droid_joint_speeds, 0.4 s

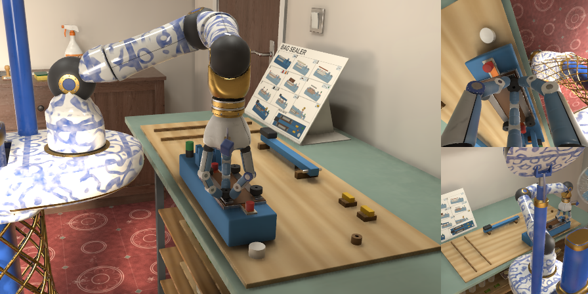R joints 11 68 -86 96 68 85 125, 306 -414 101, 0 1 -100, -64 77 1, 18, tips 0 -17 146, 14 8 146, -15 9 146. Torso joints 525. Base. Camera 12 -1195 470, 32 89 -32, 94 -33 2

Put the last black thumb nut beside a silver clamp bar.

[0.00, 0.00, 0.00, 0.00, 0.00, -0.01, 0.01, 0.84, 0.001, -0.047, 0.019, 0.049, 0.031, 0.028, -0.052, 0.036, 0.029, 0.000, 0.000, 0.000, 0.000]
